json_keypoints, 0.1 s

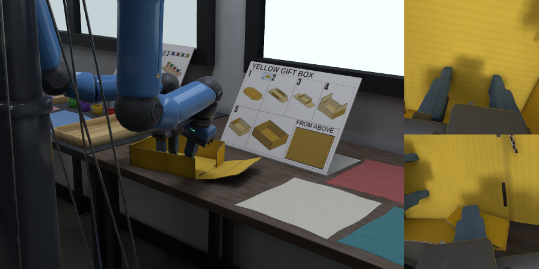R 368 -97 52, 10 35 -93, 11 -93 -34, 0. L 412 19 15, 0 0 -100, -99 -11 0, 50. Base. Camera -770 -973 553, 77 56 -29, 59 -81 1
{"right": {"points": [356.6, -138.9, 163.4, 367.4, -87.4, 55.1, 369.6, -106.1, 48.3]}, "left": {"points": [412.3, 19.1, 134.8, 377.7, 15.1, 14.8, 447.1, 22.8, 14.8]}, "base": [0.0, 0.0, 0.000]}

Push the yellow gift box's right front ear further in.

{"right": {"points": [363.7, -146.6, 163.2, 374.1, -94.2, 55.2, 376.5, -114.4, 47.8]}, "left": {"points": [411.4, 19.6, 126.7, 376.2, 15.2, 6.8, 445.9, 23.1, 6.6]}}
